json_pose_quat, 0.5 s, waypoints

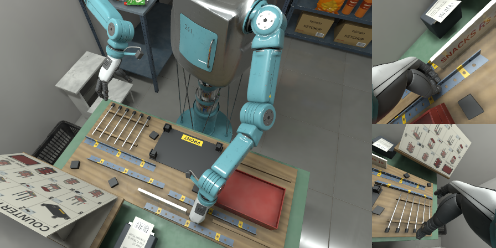R 482 -82 1104, -6 6 -100, 100 -7 -6, 96, tips 15 -12 123, 21 106 124, 4 106 125. L 556 424 875, -24 -10 -97, -90 -35 26, 5, tips 15 -36 124, 24 -55 125, 7 -56 125. Base. Camera 695 504 1785, -36 -36 -86, -70 72 -1
{"right": {"position": [0.482, -0.082, 1.104], "rotation": [0.040, -0.731, -0.681, 0.002], "gripper": 0.096, "thumb": [0.015, -0.012, 0.123], "index": [0.021, 0.106, 0.124], "middle": [0.004, 0.106, 0.125]}, "left": {"position": [0.556, 0.424, 0.875], "rotation": [0.110, 0.819, -0.558, -0.071], "gripper": 0.005, "thumb": [0.015, -0.036, 0.124], "index": [0.024, -0.055, 0.125], "middle": [0.007, -0.056, 0.125]}, "base": [0.000, 0.000, 0.000]}

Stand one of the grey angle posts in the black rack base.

{"right": {"position": [0.484, -0.124, 1.097], "rotation": [0.050, -0.743, -0.667, -0.002]}, "left": {"position": [0.580, 0.433, 0.927], "rotation": [0.087, 0.823, -0.558, -0.056], "gripper": 0.016, "thumb": [0.015, -0.030, 0.124], "index": [0.024, -0.062, 0.125], "middle": [0.007, -0.062, 0.125]}}
